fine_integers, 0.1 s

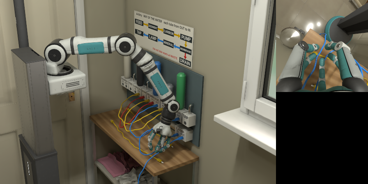R 438 -348 890, -41 0 -91, 28 95 -12, 37, tips 0 -26 146, 25 -8 147, 16 22 146, -16 22 146, -25 -9 147. Base. Camera -578 -1834 1956, 48 79 -38, 85 -52 -1
43779,-34808,89028,-4267,-26928,893,3739,0,-2632,14611,2535,-812,14657,1578,2150,14636,-1583,2199,14645,-2540,-851,14667,0,0,0

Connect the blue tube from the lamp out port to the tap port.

43631,-34768,88624,-4297,-26929,886,3720,0,-2581,14607,2486,-788,14619,1589,2153,14633,-1567,2237,14648,-2546,-876,14695,14,7,1
